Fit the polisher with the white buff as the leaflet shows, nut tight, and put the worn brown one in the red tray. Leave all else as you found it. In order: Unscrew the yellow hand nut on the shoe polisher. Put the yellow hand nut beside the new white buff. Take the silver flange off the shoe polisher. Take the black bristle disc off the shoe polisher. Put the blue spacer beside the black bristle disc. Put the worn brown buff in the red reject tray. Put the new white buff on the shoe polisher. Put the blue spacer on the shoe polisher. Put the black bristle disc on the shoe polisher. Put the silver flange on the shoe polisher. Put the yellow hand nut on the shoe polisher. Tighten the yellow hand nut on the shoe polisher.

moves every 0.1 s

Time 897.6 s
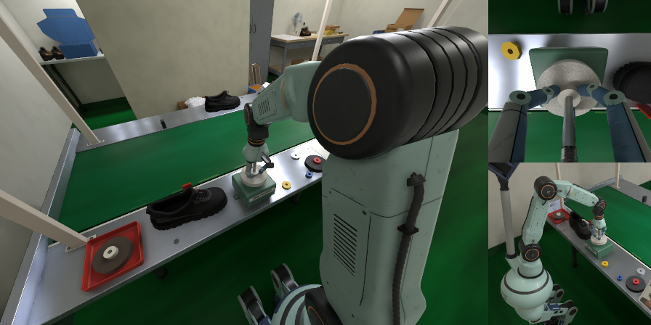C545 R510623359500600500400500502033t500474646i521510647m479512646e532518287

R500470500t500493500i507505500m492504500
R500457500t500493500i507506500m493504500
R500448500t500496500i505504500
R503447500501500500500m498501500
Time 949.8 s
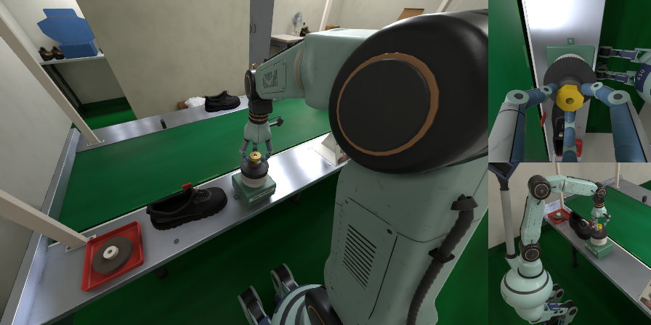C545 R510603359500600500497500400041t500472647i524514647m475514647e534515280

R500501500500529500500t500505500i495497500m504497500
R500501500500540500500t500501500i498500499m501499500
R499500500500548500500t500506498i490497496m508495497
R499501500499551500500t500511495i483493492m515491493
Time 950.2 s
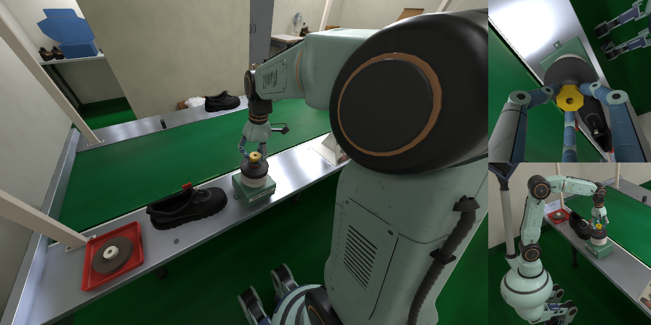C545 R510603359500600500439501421037t500474647i524512647m477514647e534515280

R500501500499553500500t500515493i478490489m519488490
R500500500499553500500i478491490
R499500500500553500500
R499500501500553500500
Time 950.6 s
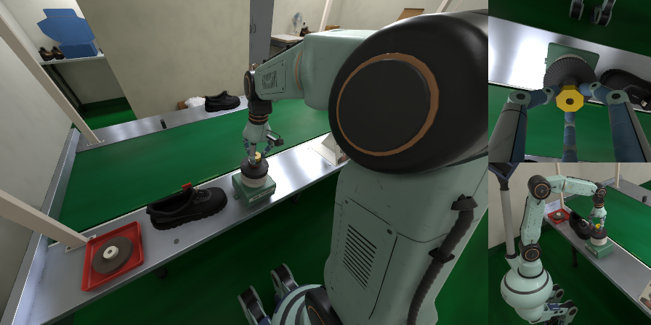C545 R510604359501600500401501489036t500475646i523511646m477513646e534515280

R500499501500552501500i479492491
R500499501500552501500
R500500501499553500500
R500500501499553500500
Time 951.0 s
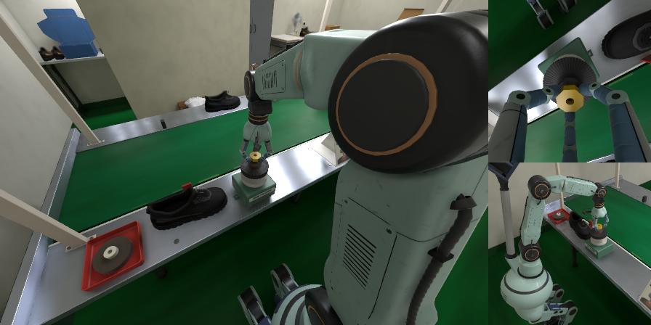C545 R511604359500600499422501562036t500475646i523511646m478514646e534515280

R500499501500553500500i478493490
R500499501500553500500
R500500501500553501500
R501500501500552501500
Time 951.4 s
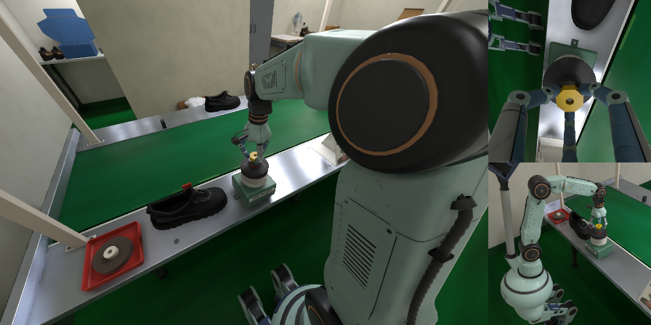C545 R510604359500600500490500599036t500475646i523511646m477513646e534515280

R501499501500553500500
R501499501499553500500
R501500501500553501500i478494491
R501499501500553500500
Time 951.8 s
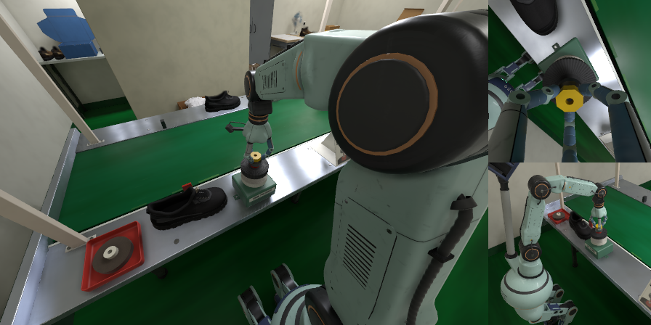C545 R510604359500600500564500577036t500474646i523511646m477513646e534515280

R501499501500553500500
R501500501500552500500
R501499500500553501500
R501499500499553501500
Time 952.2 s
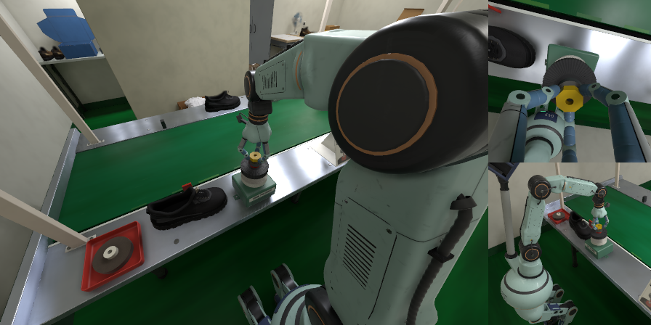C545 R510604359500600500600500509036t500475646i522512646m477513646e534515280

R501500500499553500500
R501499499500553500500
R501499499500552500500
R501500499500553500500
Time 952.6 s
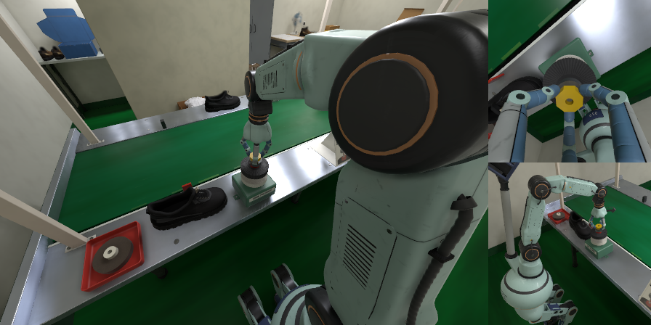C545 R511604359500600500576500435036t500475646i522512646m476513646e534515280

R500499499500550500500
R500499499500530500500
R500499500500511500500
hold
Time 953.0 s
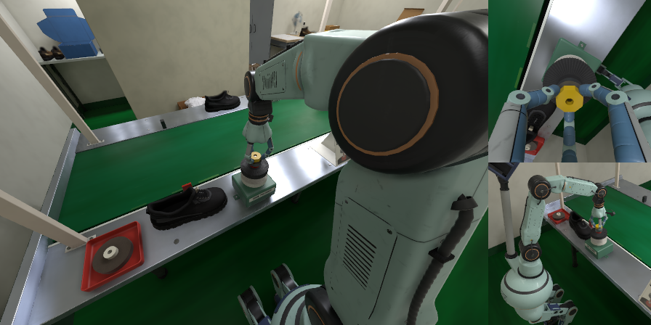C545 R511604359500600500547500411036t500475646i522512646m476513646e534515280

Rt500512496i482496493m516492493
Rt500510496i484497493m514493494
Rt500512496i482495493m517491493
R500499499t500513495i480494491m519490491
Ri479493491m520490491
Rt500512495i481494492m518491492
Rt500514495i479493491m520490491
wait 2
R499499499500499500500t500507497i489496496m511495496
R500499499500496500500t500500499i500499500m500499500
